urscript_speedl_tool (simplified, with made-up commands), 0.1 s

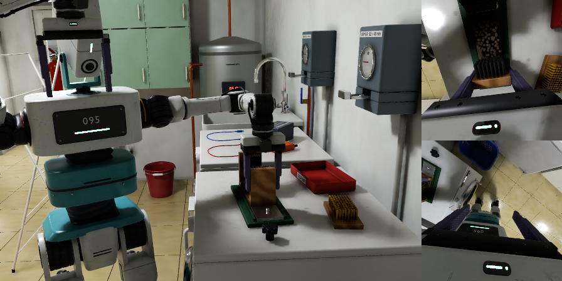R -323 106 927, 0 100 0, -89 0 -46, 128. L 148 446 1112, 0 100 0, 99 0 11, 81. Base. Camera 533, -1 26 97, 100 3 0

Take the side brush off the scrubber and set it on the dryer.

right: speedl(in_tool([0.000, 0.000, 0.000, 0.00, 0.00, 0.00]), a=5)
right: rq_move(0)
left: speedl(in_tool([0.000, 0.000, -0.080, 0.00, 0.00, 0.00]), a=5)
left: rq_move(114)
set_base([0.000, 0.000, 0.00])
